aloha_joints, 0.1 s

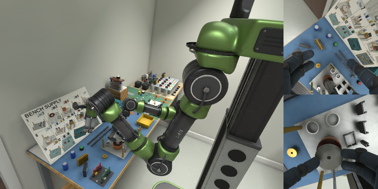R joints -36 9 98 24 -74 141, 458 103 867, 2 1 -100, -26 -96 -1, 34, tips 0 -27 129, 12 25 131, -12 25 131. L joints 15 6 133 36 -92 132, 534 268 1063, 37 4 -93, 67 -70 24, 62, tips 0 40 145, 12 -40 147, -12 -39 146. Torso joints 648. Base. Camera 67 709 1556, 36 -81 -46, -89 -44 9
[0.265, 0.109, 2.313, 0.636, -1.602, 2.297, 0.49, 0.000, 0.040, 0.145, 0.012, -0.040, 0.147, -0.012, -0.039, 0.146, -0.624, 0.159, 1.712, 0.426, -1.297, 2.459, 0.27, 0.000, -0.027, 0.129, 0.012, 0.025, 0.131, -0.012, 0.025, 0.131, 0.648, 0.000, 0.000, 0.000]

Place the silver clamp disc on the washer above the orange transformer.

[0.265, 0.109, 2.313, 0.636, -1.602, 2.297, 0.49, 0.000, 0.039, 0.145, 0.012, -0.039, 0.147, -0.012, -0.039, 0.147, -0.649, 0.143, 1.716, 0.382, -1.262, 2.458, 0.16, 0.000, -0.023, 0.127, 0.012, 0.022, 0.129, -0.012, 0.021, 0.129, 0.648, 0.000, 0.000, 0.000]
